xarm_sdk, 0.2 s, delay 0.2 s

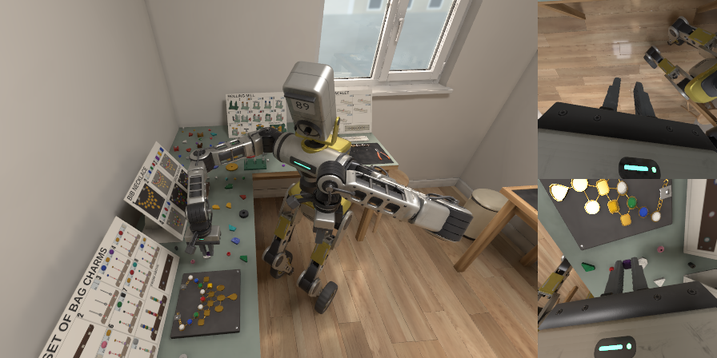R 508 -123 104, 0 0 -100, 67 -74 0, 15. L 340 216 317, 0 -1 -100, -87 -49 1, 24. Base. Camera 765 399 877, -59 -51 -63, -65 76 -1
right.set_servo_cartesian([508.4, -123.2, 103.7, -179.8, 0.2, 42.4])
right.set_gripper_position(114)
left.set_servo_cartesian([339.8, 215.9, 316.5, 179.6, -0.4, -60.7])
left.set_gripper_position(188)
base.move(0.0, 0.0, 0.0)

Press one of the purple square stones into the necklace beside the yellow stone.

right.set_servo_cartesian([508.4, -125.3, 103.8, -179.8, 0.0, 42.4])
right.set_gripper_position(0)
left.set_servo_cartesian([339.8, 213.8, 316.5, 179.6, -0.3, -60.7])
base.move(0.0, 0.0, 3.1)
